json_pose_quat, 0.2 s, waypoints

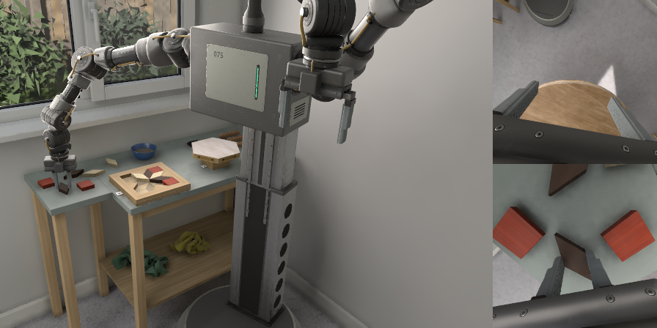R 289 -688 25, 0 -1 -100, -73 68 -1, 36. L 466 404 603, 0 0 -100, 0 100 0, 110. Base. Camera 1190 710 892, -77 -47 -43, -55 83 6
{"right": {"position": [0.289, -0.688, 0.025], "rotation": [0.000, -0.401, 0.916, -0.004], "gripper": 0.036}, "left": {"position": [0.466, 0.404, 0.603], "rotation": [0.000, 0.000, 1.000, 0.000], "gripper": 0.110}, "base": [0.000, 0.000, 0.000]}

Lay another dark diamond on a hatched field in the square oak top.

{"right": {"position": [0.289, -0.687, 0.030], "gripper": 0.000}}
